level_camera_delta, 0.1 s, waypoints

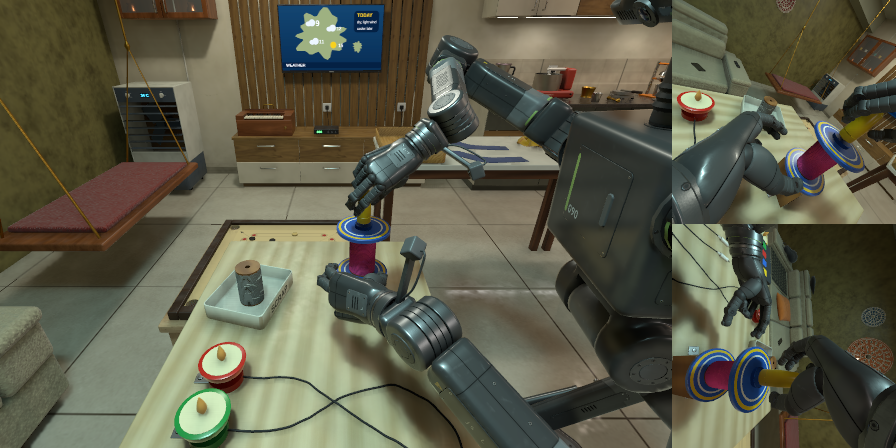R 57 285 613, -45 82 36, -69 -5 -73, 43, tips 15 18 124, 23 76 125, 7 76 126, -10 40 66, -21 39 59. L 37 382 516, 16 37 91, 98 0 -17, 71, tips 15 -4 125, 23 -90 126, 6 -91 125, -10 -40 66, -21 -39 60. Base. Camera 537, 0 47 88, 100 0 0

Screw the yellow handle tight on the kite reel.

R500500501487501484499t500500500i500500500m500500500l500500501 L501501509500500500496t500496500i500500500m500502500r500500499l500501499 B500500500
